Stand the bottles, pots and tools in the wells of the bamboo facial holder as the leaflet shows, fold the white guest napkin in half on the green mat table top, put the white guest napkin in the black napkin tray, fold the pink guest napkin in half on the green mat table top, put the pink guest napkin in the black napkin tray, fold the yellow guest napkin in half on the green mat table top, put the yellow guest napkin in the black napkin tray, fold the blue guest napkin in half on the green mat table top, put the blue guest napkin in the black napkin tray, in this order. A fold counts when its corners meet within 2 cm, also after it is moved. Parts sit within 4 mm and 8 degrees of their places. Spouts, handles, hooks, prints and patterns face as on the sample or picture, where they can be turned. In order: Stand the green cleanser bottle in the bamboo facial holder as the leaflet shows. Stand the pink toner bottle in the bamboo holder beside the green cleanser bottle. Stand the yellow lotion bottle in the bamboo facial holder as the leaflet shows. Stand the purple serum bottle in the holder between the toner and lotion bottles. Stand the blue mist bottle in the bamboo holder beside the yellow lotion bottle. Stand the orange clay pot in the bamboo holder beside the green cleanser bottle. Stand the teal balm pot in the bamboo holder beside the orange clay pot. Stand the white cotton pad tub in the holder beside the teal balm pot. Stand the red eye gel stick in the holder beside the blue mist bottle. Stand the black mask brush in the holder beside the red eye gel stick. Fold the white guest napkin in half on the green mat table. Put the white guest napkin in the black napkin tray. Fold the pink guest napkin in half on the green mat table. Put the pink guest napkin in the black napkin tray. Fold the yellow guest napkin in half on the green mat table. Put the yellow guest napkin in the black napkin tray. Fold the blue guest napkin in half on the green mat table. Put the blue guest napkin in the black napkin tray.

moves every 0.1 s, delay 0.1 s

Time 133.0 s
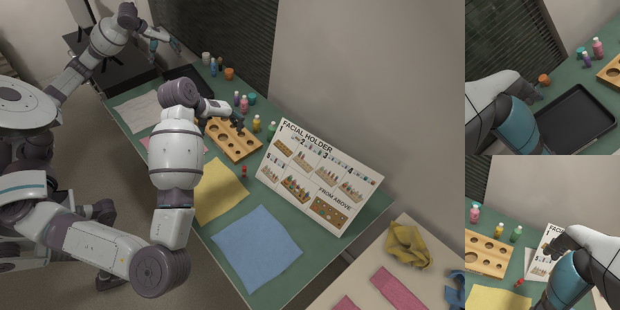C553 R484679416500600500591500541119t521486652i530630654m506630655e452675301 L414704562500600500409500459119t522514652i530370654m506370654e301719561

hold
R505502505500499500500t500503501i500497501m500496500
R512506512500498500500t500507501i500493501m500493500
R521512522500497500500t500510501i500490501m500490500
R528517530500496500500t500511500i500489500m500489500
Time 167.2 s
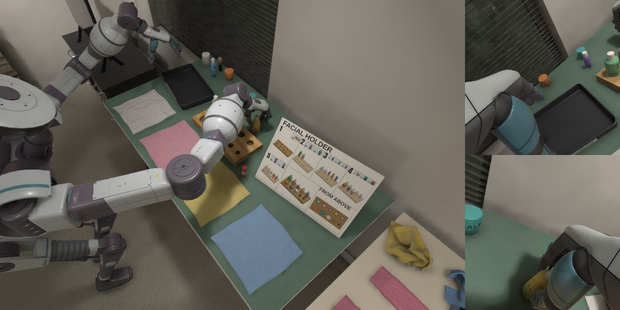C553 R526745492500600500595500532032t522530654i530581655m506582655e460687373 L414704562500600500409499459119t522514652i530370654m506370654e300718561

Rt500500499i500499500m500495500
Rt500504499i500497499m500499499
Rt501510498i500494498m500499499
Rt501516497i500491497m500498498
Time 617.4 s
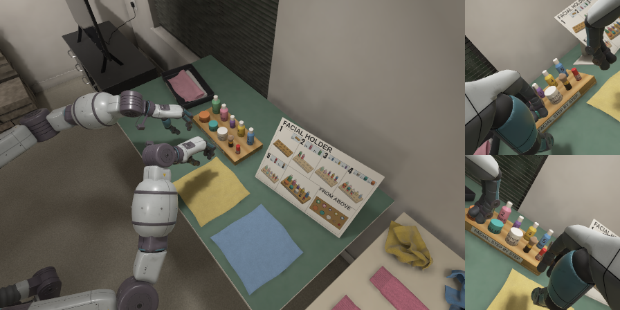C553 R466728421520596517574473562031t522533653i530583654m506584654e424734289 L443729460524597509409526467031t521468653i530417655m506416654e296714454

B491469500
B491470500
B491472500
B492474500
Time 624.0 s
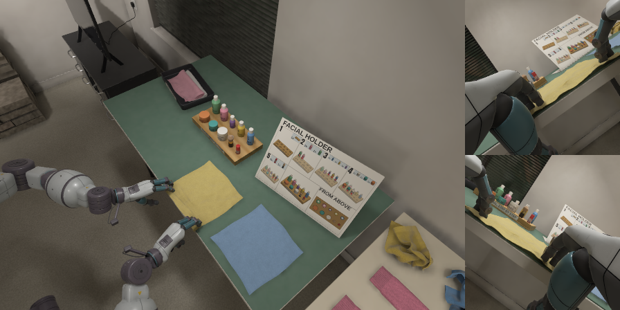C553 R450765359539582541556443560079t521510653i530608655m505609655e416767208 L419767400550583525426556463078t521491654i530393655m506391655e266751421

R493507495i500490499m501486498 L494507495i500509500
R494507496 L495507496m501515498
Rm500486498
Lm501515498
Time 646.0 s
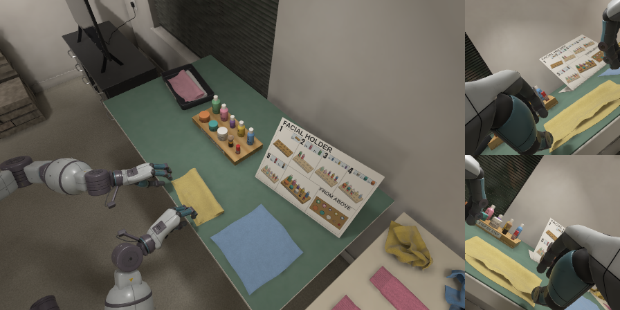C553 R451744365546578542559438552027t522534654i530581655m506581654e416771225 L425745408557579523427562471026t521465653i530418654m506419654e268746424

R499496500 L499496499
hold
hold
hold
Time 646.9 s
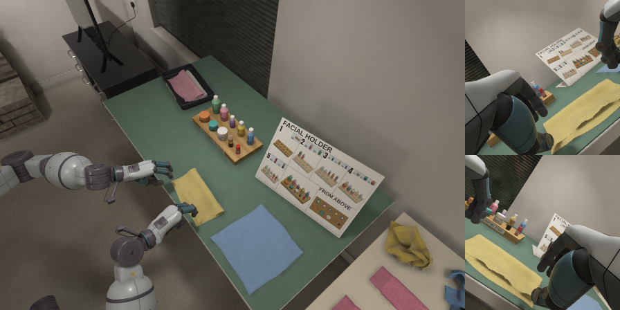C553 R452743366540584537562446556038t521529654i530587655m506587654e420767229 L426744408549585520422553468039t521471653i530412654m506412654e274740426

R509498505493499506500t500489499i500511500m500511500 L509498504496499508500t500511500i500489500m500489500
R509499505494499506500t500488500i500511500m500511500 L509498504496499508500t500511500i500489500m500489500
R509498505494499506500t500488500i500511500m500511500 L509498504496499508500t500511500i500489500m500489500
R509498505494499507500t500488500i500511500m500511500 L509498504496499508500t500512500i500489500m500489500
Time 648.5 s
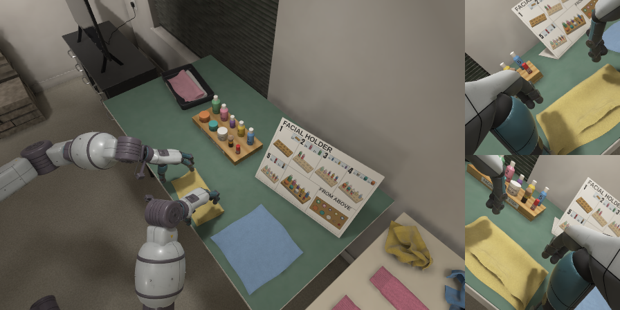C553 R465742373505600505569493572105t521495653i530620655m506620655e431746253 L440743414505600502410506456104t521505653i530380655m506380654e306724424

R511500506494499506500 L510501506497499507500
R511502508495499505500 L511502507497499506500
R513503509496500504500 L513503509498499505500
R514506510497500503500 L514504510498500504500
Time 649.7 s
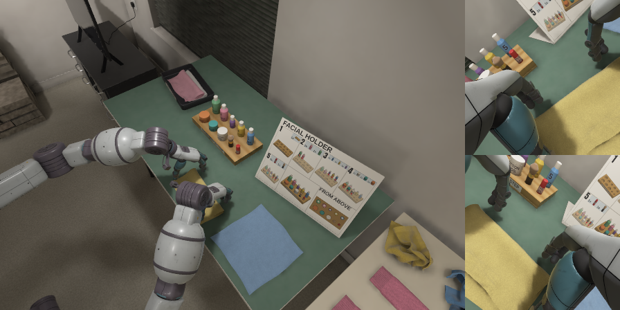C553 R476751380492599492568512573105t521495653i530620655m506620655e431741265 L450753421488599495411487455104t521505653i530380655m506380654e320721418

R500509500 L499508500
L500504500
hold
hold
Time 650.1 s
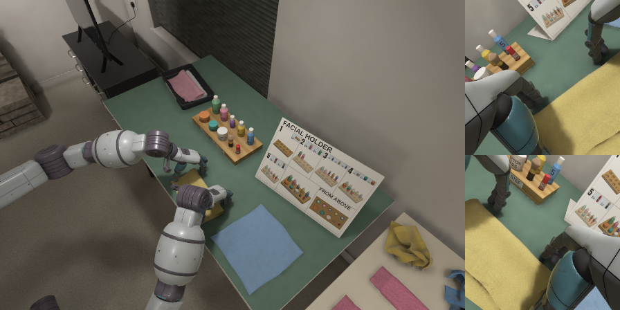C553 R476755380492599492568512572105t521495653i530620655m506620655e430742265 L450756421489599495411487455104t521505653i530380655m506380654e320723417

hold
R499501499 L498501499
R497502498 L497502498
R496503497 L495503497
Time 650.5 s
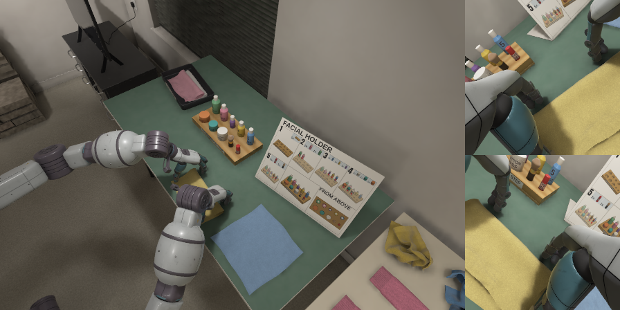C553 R475755380492599492568512573105t521495653i530620655m506620655e430742264 L449756420489599495411487455104t521505653i530380655m506380654e320723417

R495503497 L494502495
R494502496 L493502495
R493501495e501502493 L493501495
R494500495e502501493 L493500494
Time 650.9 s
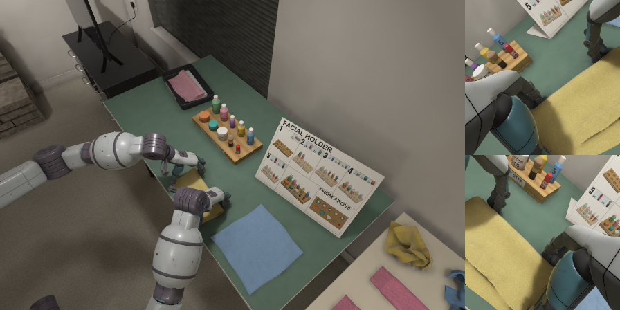C553 R473755378492599492568511572105t521495653i530620655m506620655e430744262 L446757418489599495411488455104t521505653i530380655m506380654e317724419

R494501495 L493500494
R494500495 L493500494
R494500495 L493500495
R495499496 L493500495
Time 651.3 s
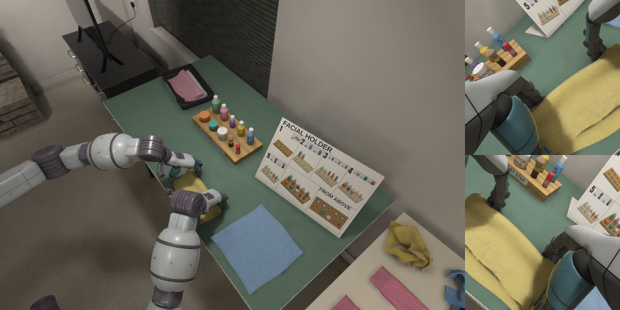C553 R470756376492599492568511572105t521495653i530620655m506620655e430745260 L443757416489599495411488455104t521505653i530380655m506380654e315726420

R495500496 L494500496
R496500497 L495500496
R497500498 L497500497
hold
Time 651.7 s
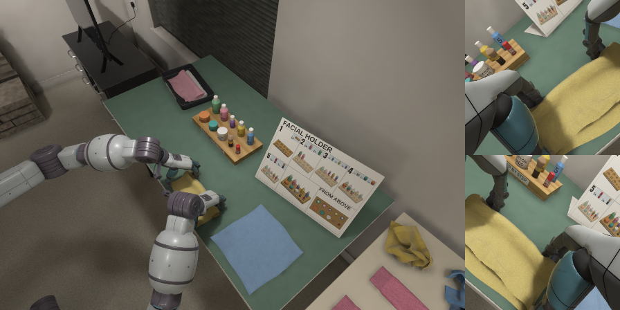C553 R469756375492599492568511572105t521495653i530620655m506620655e430746258 L441757414489599495411488455104t521505653i530380655m506380654e313726420

hold
R500501500
hold
L499500499
R498500499 L498500498
R497500498 L496500497e496498502
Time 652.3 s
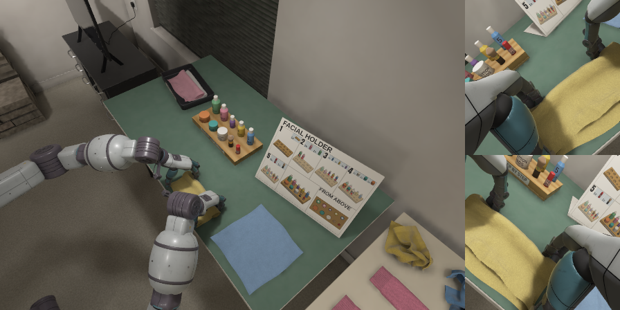C553 R469756375492599492568512572105t521495653i530620655m506620655e430746258 L441757414489599495411487455104t521505653i530380655m506380654e313726420

R495500496 L495500496e495498503
R494500495 L493500495
R493500495 L493500495
R494499495 L493500495
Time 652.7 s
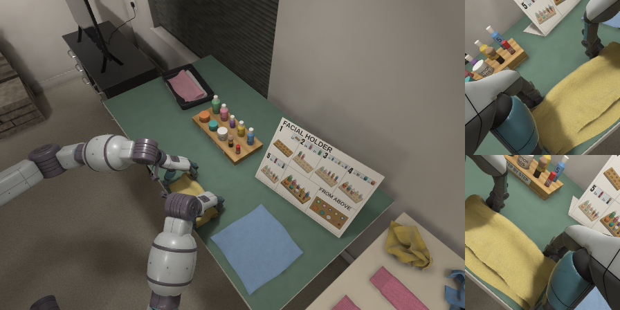C553 R466756373492599492568511573105t521495653i530620655m506620655e430747256 L439757412489599495411488455104t521505653i530380655m506380654e310726421

R494500495 L493500494
R494500495 L493500494
R494500496 L493500495
R495500496 L494500496
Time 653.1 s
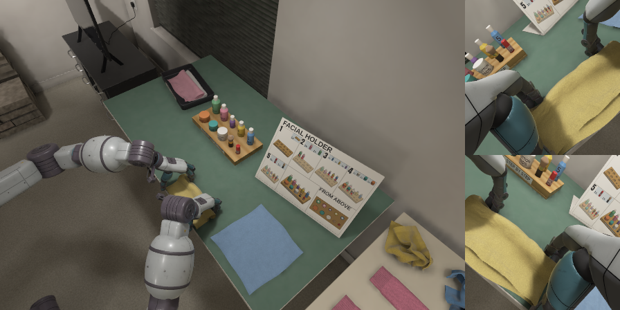C553 R464755371492599492568511572105t521495653i530620655m506620655e430748255 L436757410489599495411488455104t521505653i530380655m506380654e308727422

R496501497 L495500497
R497500498 L497500497
L498500498
hold
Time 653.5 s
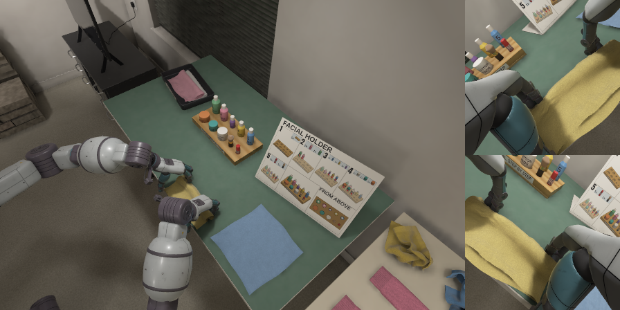C553 R462755370492599492568511572105t521495653i530620655m506620655e430749254 L434757409489599495411488455104t521505653i530380655m506380654e307728422

hold
hold
L498500499
L496500497
L494500496
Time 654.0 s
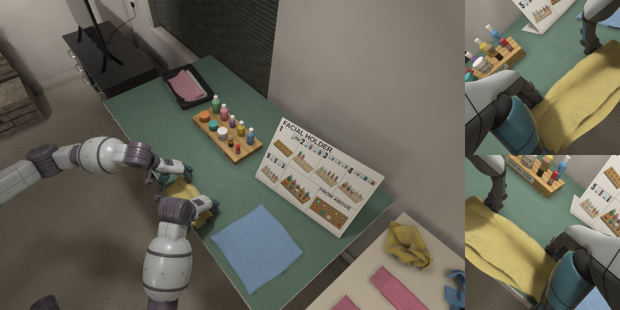C553 R462756370492599492568512572105t521495653i530620655m506620655e430749254 L434757409489599495411487455104t521505653i530380655m506380654e307728422

L494500495
L495500496
L497500497
L498500498
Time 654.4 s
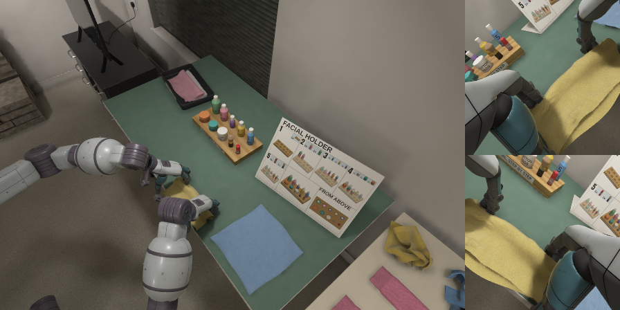C553 R462755370492599492568512572105t521495653i530620655m506620655e430749254 L431757407489599495411488455104t521505653i530380655m506380654e305728423

hold
hold
hold
R501499501t500503500i500497500m500497500 L499500500t500498500i500504500m500503500
R502498502t500507500i500494500m500493500 L499500499t500494500i500507500m500507500
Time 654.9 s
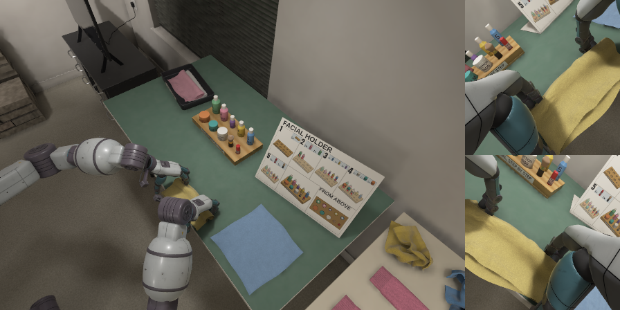C553 R462755370492599492568512572104t521495653i530620655m506620655e430749254 L431757407489599495411487455104t521505654i530380655m506380654e305728423

R503493503501500499500t500510500i500491500m500490500 L500496500500500499500t500491500i500510500m500510500
R504488503502500498500t500511500i500490500m500489500 L502492502501500498500t500490500i500511500m500511500
R506482504503500497500t500511500i500489500m500489500 L504487503502500496500t500490500i500511500m500511500
R507480504504500496500t500511500i500489500m500489500 L504484503503500495500t500490500i500511500m500511500
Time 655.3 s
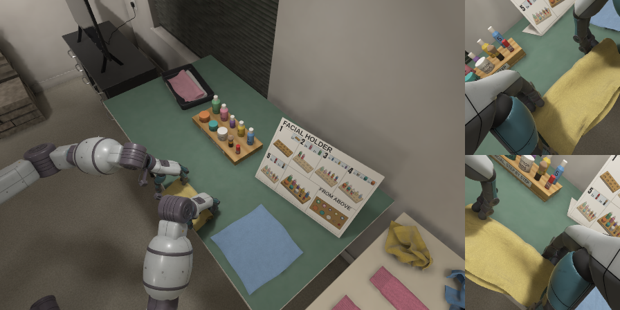C553 R464752372493600493568509573082t521507653i530609655m506609655e430748255 L431755407491599495411490455083t522495654i530392655m506391654e304728423

R506482504505500495500t500510500i500489500m500489500 L504485503503500494500t500490500i500511500m500511500e495494503
R504487503506500495500t500509500i500489500m500494500 L503488502504500493500t500491500i500511500m500511500
R500494500507500494500t500508500i500495500m500495500 L500495499504500492500t500491500i500511500m500512500
R497500498507500494500t500502500i500496500m500496500 L497501496505500491500t500491500i500511500m500512500
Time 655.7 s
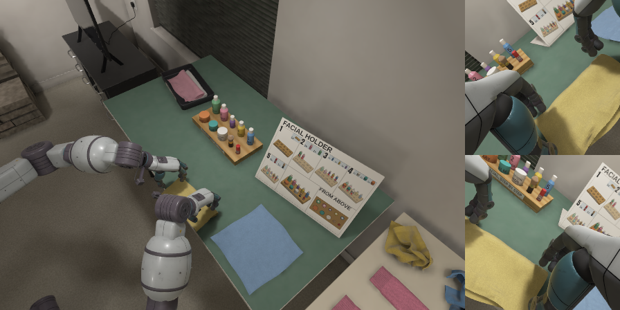C553 R466746373500600501568499573058t521519653i530596655m506597655e431746254 L433749408500600500411500455057t522483654i530406655m506405655e303726424

R493503495508500493500t500502500 L493504494505500490500t500491500i500505500m500505500
R490503492509500492500i500496500m500499500 L490504492506500488500t500490500i500504500m500504500
R485504490510500491500t500508499i500493499m500497499 L487504490507500487500t500496499i500504499m500503499
R483504489510500491500t500502500i500500499m500499500e493519469 L485505489507500486500t500500499i500501500m500502500
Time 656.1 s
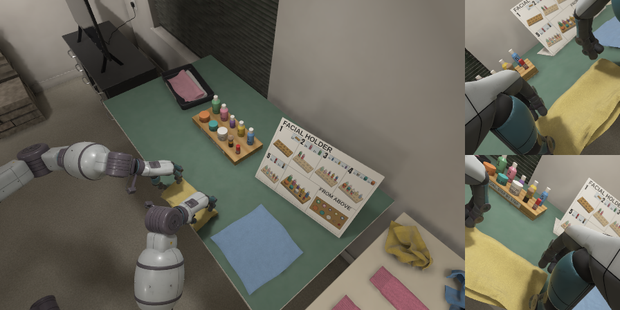C553 R463746371513598514567481571050t521523653i530591655m506594654e428754244 L430750405517598509412519456036t522471654i530415654m506414654e292733426

R482505488510500491500i500502500 L485506488507500486500t500499500
R483506488510500490500 L486507488507500486500t500494499i500502500m500501500e471517499
R483506489510500490500t500498500 L488506489508500486500t501486498i500508499m500504499e473516497
R484506490510500491500 L489506491508500486500t500499500i500499500m500499500e475518495
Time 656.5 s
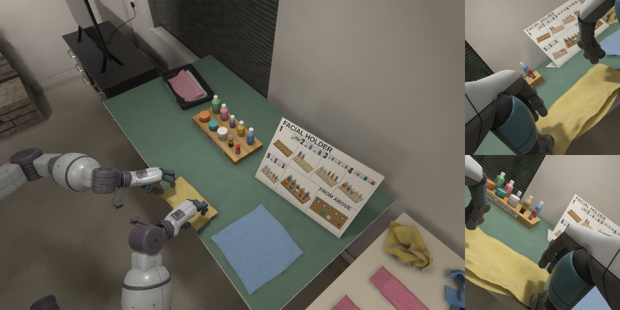C553 R457748367526592528564462567049t521523653i530593655m506593655e423762231 L425752401536591519419541459029t522466652i530418654m506416654e280740426

R486505491510499491500 L490508492507500486500i500497500e476521493
R488507493510499491500 L492510493507500486500m500498501e477523491
R490508494511500491500 L493513494508500486500
R490510495511500491500 L493514495508500486500
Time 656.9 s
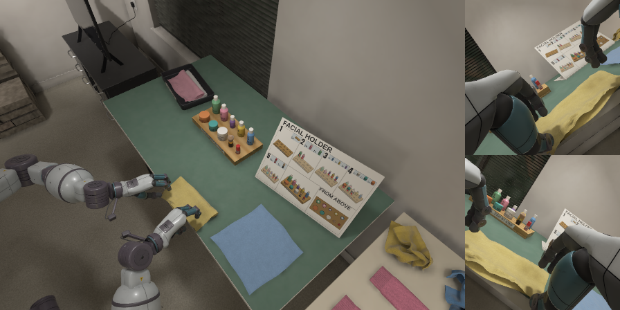C553 R452749365536585539558447562050t521523653i530593655m506593655e419768223 L423754399552582526427558463034t522469653i530415654m506415655e273746423

R491512495510500490500 L494516495507500486500
R491512495510500490500 L495515496507500487500
R492513495510500491500 L497514497506499488500e486523485
R492514496510500492500 L499511499505499490500e490519487
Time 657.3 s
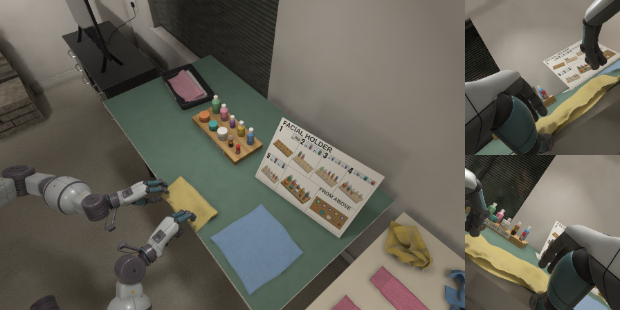C553 R449753363547573550550431553050t521523653i530593655m506593655e409777215 L421759397566568533439574470034t522469653i530415654m506415655e264757418

R493513498509500492500 L501508501504500493500
R495512499507500493500 L503506502504500495500
R497509499506500494500 L504504504503500495500
R498508500505500495500 L504504503502500495500
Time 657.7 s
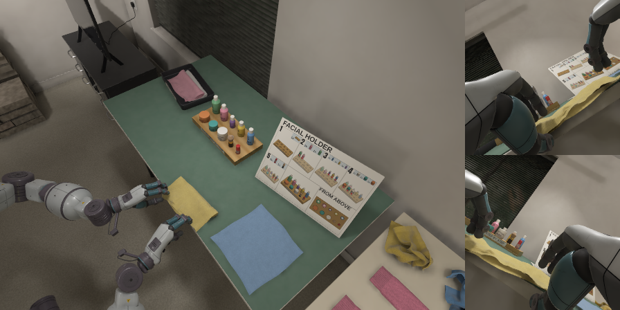C553 R447758362554560558541420544050t521523653i530593655m506593655e395787210 L422762397572558537448581474034t522469653i530415654m506415655e261764413

R498507501505501496500 L505502504502500496500
R498506501504501496500e484511501 L506503505502500497500
R498505501503500497500e487508500 L507503506
R499504501503500498500e490506500 L508502506501500498500
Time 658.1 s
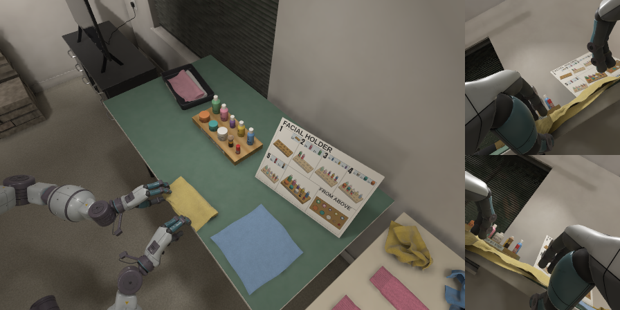C553 R446760362558554561537416539050t521522653i530593655m506593655e389791210 L424763399575554538451584476034t522469653i530415654m506415655e261766411

R499502501502500499500e492505501
L502501502
hold
hold
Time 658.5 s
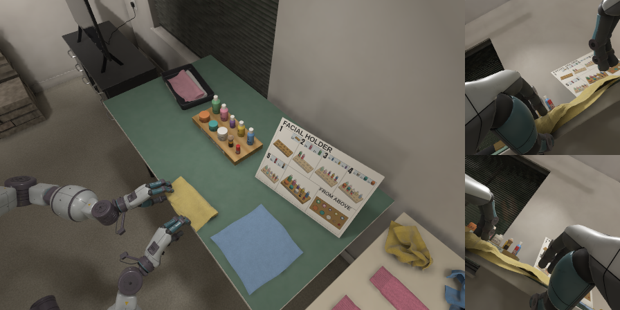C553 R446760363558552562536415538050t521522653i530593655m506593655e386793211 L426763400576553538453585476034t522469653i530415654m506415655e262767410

L498501498t500502500i500498500m500498499
L496501497t500505500i500495500m500494499
L496502497t500509500i500492500m500491500
L497501498t500511500i500490500m500489500
L498502498t500511500i500490500m500490500
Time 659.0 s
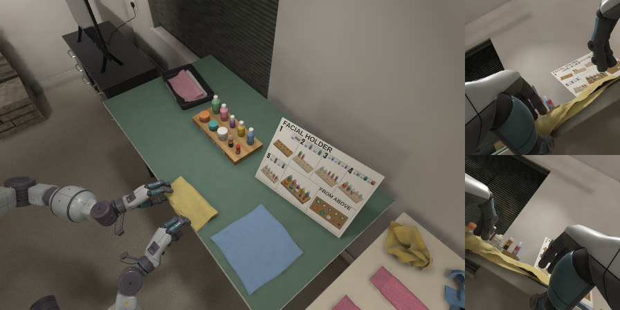C553 R446760363558552562536415538050t521522653i530593655m506593655e386793211 L424763399576553538453585476047t522475653i530409654m506408654e261768410

L498502499m500493500
L498503499
hold
L499503499
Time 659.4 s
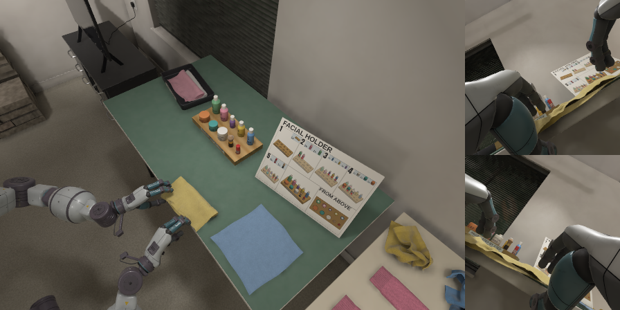C553 R446760363558552562536415538050t521522653i530593655m506593655e386793211 L423764399576553538453585476064t521484653i530400654m506400654e260768409

L500503500
L500503500
hold
L501501501
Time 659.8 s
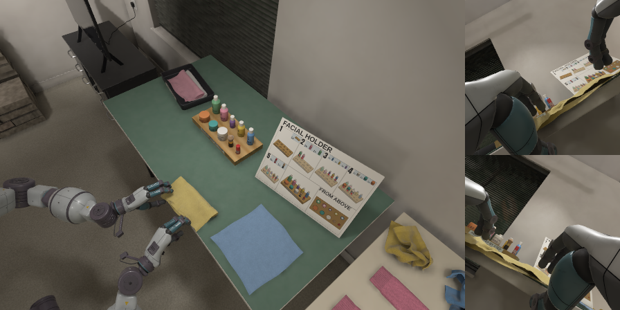C553 R446760363558552562536415538050t521522653i530593655m506593655e386793211 L423765399576553538453585476064t521484653i530400654m506400654e260769409

L502501501
hold
hold
hold
